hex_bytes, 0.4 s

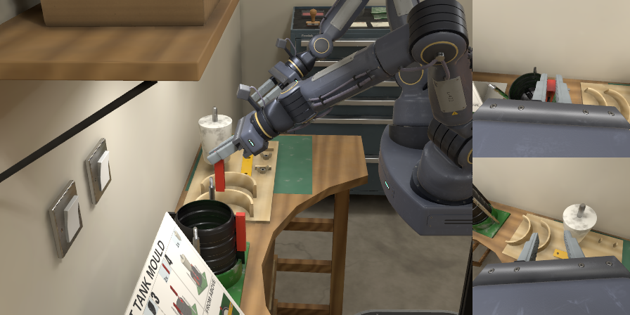R 45 609 1552, -78 57 -26, -32 0 95, 45. L -67 577 1144, -81 57 10, 12 -1 99, 14. Base. Camera 1662, -2 45 89, 100 3 0

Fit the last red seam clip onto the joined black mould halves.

80080080080080080097C87A7958DE800800800FFF800800800
